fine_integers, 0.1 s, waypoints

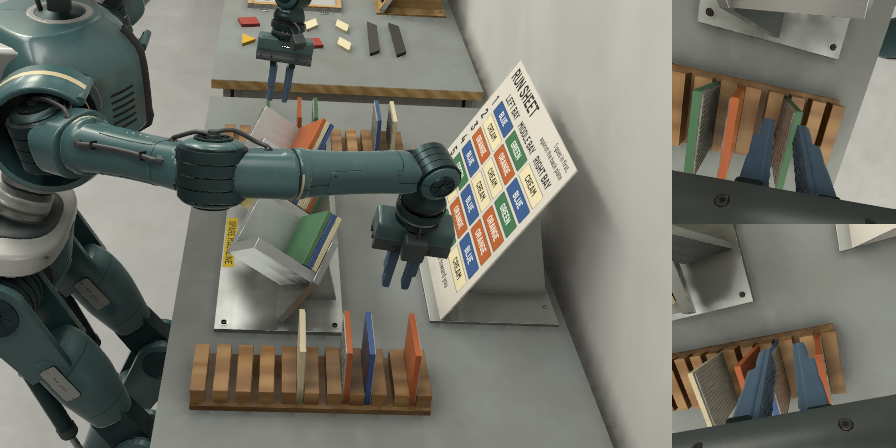R 561 -299 159, -12 16 -98, 99 0 -13, 18. L 373 344 147, -11 -16 -98, -99 -1 11, 18. Base. Camera 376 -1442 982, 6 84 -54, 100 -3 7
56087,-29936,15862,-20839,-20714,-376,1818,37293,34356,14741,21030,-20705,453,1821,0,0,0

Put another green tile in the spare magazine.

57973,-33906,14402,-21666,-21834,-147,1818,36085,35972,14113,21904,-21637,159,1821,67,81,3
